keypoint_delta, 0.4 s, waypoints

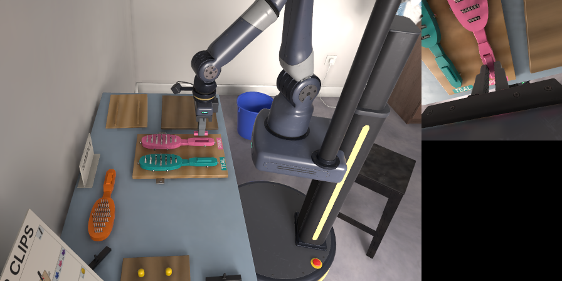R 19 653 850, 0 100 1, -9 -1 100, 13. Base. Camera 717, 5 63 77, 100 -8 0

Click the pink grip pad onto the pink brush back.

R505510496499500512502501486 B500500500
